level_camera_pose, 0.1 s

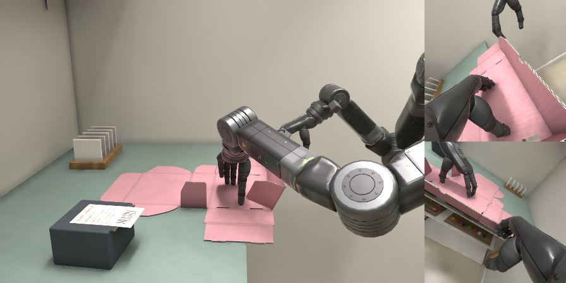R 231 363 1086, -13 98 -13, -99 -12 8, 60, tips 15 9 124, 21 84 126, 4 84 125, -12 85 122, -27 83 111. L 66 384 887, -1 100 2, 1 2 -100, 96, tips 15 9 123, 21 -105 124, 4 -107 125, -13 -107 122, -28 -104 103. Base. Camera 1200, 0 28 96, 100 1 0
R558591521487598487401488508060t500500500i500500500m500500500r500500500l500500500 L517596472499600502501502400096t500500500i500500500m500500500r500500500l500500500 B500500500

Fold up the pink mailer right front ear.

R549592520485598487401486508060t500500501l500503499 L517599472500600499502499400096t501499500m499498501l500498500
